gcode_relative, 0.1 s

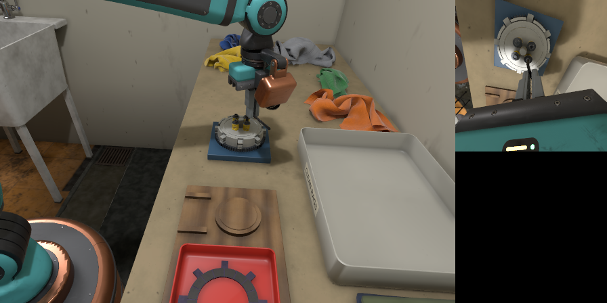R 709 -39 122, 2 -1 -100, 100 6 2, 5. Camera 421 -573 460, 31 73 -61, 93 -37 4

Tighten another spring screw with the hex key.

G91 G1 X0.0 Y0.0 Z0.0 A0.0 B0.0 C0.0 S0.0
